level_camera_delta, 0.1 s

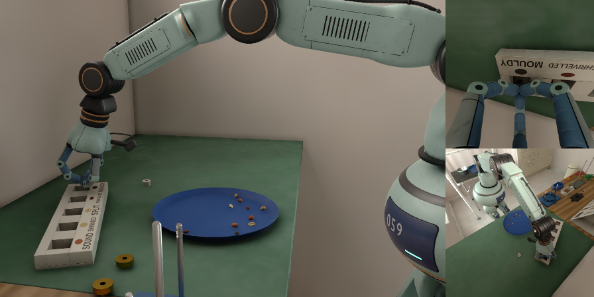R -325 324 936, -28 96 8, -33 -2 -94, 3, tips 0 -10 132, 7 4 132, -9 6 133. Base. Camera 363, 0 25 97, 100 0 0

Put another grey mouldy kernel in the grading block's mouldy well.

R500500500500500501497t500504497i498499499m505497497
